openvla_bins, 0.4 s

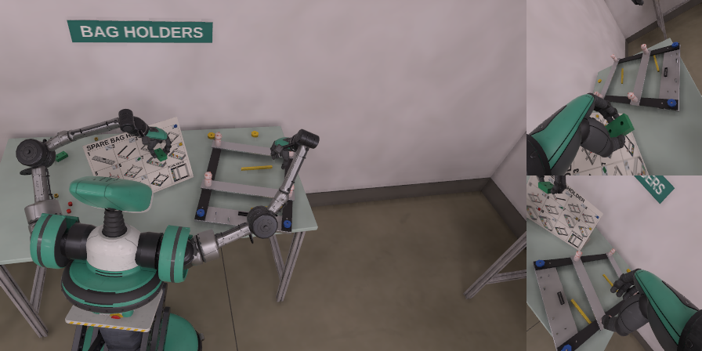R 62 -55 1524, -12 69 72, -50 -66 55, 45, tips 15 17 124, 21 76 125, 4 76 125, -13 77 122, -28 79 109. L -407 -88 1548, -11 69 72, -78 39 -50, 27, tips 16 -25 124, 23 -66 126, 6 -67 125, -10 -43 56, -22 -42 51. Base. Camera 1401, 11 -69 -72

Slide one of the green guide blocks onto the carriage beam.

128 128 128 128 128 128 118 128 128 128 128 128 128 128 128 128 128 128 128 128 128 128 200 150 119 121 168 170 31 127 127 128 128 128 128 128 128 128 128 128 128 128 128 128 128 128 128
